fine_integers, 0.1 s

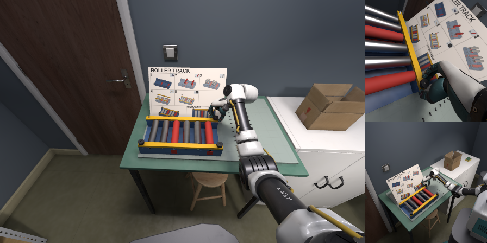R 614 -314 94, 0 0 -100, 86 51 1, 33, tips 15 23 124, 24 70 125, 6 71 125, -10 40 66, -21 39 59. Base. Camera 73 -22 653, 69 -14 -71, -20 -98 0
61435,-31370,9409,15508,27285,66,3262,1511,2295,12429,2380,7044,12511,616,7071,12522,-994,3986,6598,-2120,3887,5928,0,0,0

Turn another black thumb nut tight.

61400,-31297,9441,15503,27285,66,2059,1511,3395,12429,2380,5944,12511,616,5871,12522,-1003,4026,6629,-2090,3886,5925,-11,3,1
